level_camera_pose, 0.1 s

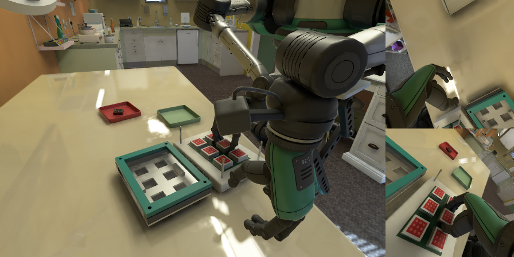R 98 333 530, 0 100 1, -58 -1 82, 35, tips 16 21 125, 24 71 125, 6 70 123, -10 43 56, -22 41 51. L 82 256 238, -34 77 53, -43 -63 64, 48, tips 15 -15 124, 23 -78 125, 7 -79 125, -10 -40 66, -21 -39 59. Base. Camera 380, 0 47 88, 100 -1 0
R525583383500600501442499582035t500500500i500500500m500500500r500500500l500500500 L521564309466577553457437564048t500500500i500500500m500500500r500500500l500500500 B500500500

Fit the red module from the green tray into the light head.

R525584383500600500442500581039t500498500i500502500m500504501r500499500 L520564309466577553457437564049t499501500m500499500r500500499
